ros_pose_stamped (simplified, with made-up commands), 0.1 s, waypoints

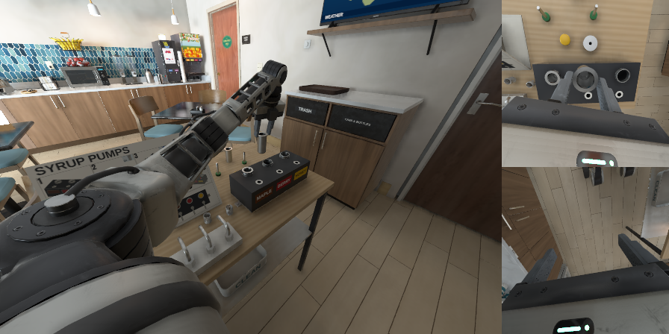R 311 -257 445, 0 0 -100, 0 100 0, 110. L 548 494 244, 7 25 -97, 96 -28 0, 43. Base. Head 48 32. Camera 100 66 477, 57 63 -54, 74 -67 0
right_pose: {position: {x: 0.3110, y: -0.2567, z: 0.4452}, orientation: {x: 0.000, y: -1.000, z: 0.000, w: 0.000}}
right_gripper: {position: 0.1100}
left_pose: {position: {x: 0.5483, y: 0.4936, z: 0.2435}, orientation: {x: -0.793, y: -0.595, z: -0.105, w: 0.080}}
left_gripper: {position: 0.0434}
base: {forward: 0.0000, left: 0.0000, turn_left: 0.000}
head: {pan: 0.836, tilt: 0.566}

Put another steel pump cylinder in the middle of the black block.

right_pose: {position: {x: 0.3114, y: -0.2567, z: 0.4450}, orientation: {x: 0.000, y: -1.000, z: 0.000, w: 0.000}}
left_pose: {position: {x: 0.5621, y: 0.4731, z: 0.2175}, orientation: {x: -0.801, y: -0.585, z: -0.102, w: 0.077}}
left_gripper: {position: 0.0327}
base: {forward: 0.0000, left: 0.0000, turn_left: 0.001}
head: {pan: 0.833, tilt: 0.566}
